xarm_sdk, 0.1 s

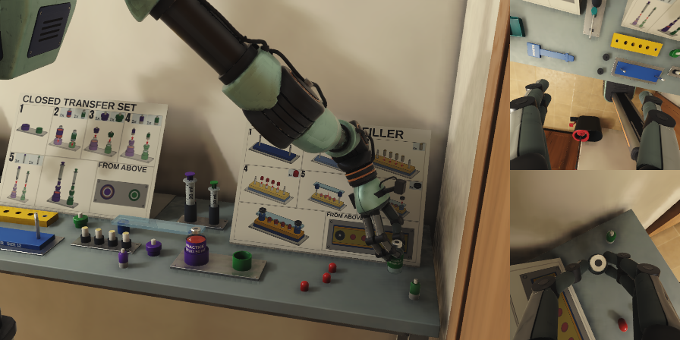R 299 -705 74, -24 -46 -85, -84 54 -6, 20, tips 0 -17 145, 12 20 146, -12 21 147. L 412 361 316, 0 0 -100, 0 -100 0, 126, tips 0 75 145, 12 -74 147, -12 -74 147. Base. Camera -756 -490 604, 94 6 -34, 7 -100 2
right.set_servo_cartesian([299.4, -704.7, 74.4, -176.3, -31.2, -124.9])
right.set_gripper_position(138)
right.move_thumb(0.0, -17.3, 145.1)
right.move_index(11.5, 19.5, 146.2)
right.move_middle(-11.5, 21.1, 146.6)
left.set_servo_cartesian([411.6, 360.7, 315.8, -179.9, 0.1, 0.0])
left.set_gripper_position(850)
left.move_thumb(0.0, 75.2, 145.4)
left.move_index(11.5, -74.1, 146.5)
left.move_middle(-11.5, -74.1, 146.5)
base.move(0.0, 0.0, 0.0)

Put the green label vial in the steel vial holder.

right.set_servo_cartesian([304.9, -694.8, 81.0, -165.6, -25.6, -142.6])
right.set_gripper_position(38)
right.move_thumb(0.0, -2.3, 139.1)
right.move_index(11.5, 7.1, 142.3)
right.move_middle(-11.5, 7.0, 141.6)
left.set_servo_cartesian([411.0, 361.0, 315.9, -180.0, 0.0, 0.0])
